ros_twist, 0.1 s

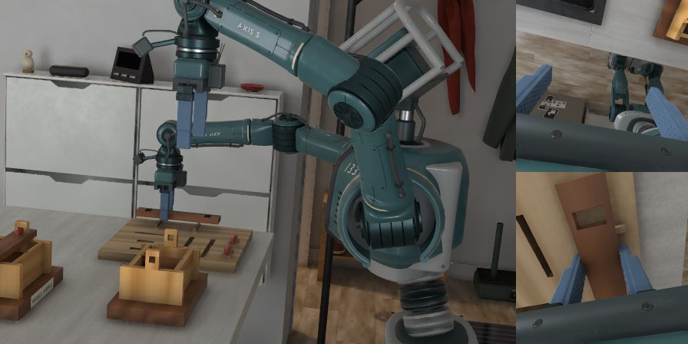R 581 -440 966, 0 0 -100, 0 -100 0, 39. L 378 335 1313, 0 0 -100, 0 -100 0, 110. Base. Camera 124 1651 1545, 11 -97 -21, -99 -12 7

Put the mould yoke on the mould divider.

right_twist: {linear: {x: -0.033, y: 0.164, z: 0.129}, angular: {x: 0.00, y: 0.00, z: 0.00}}
right_gripper: {position: 0.001}
left_twist: {linear: {x: 0.000, y: 0.000, z: 0.000}, angular: {x: 0.00, y: 0.00, z: 0.00}}
left_gripper: {position: 0.110}
cmd_vel: {linear: {x: 0.000, y: 0.000}, angular: {z: 0.00}}
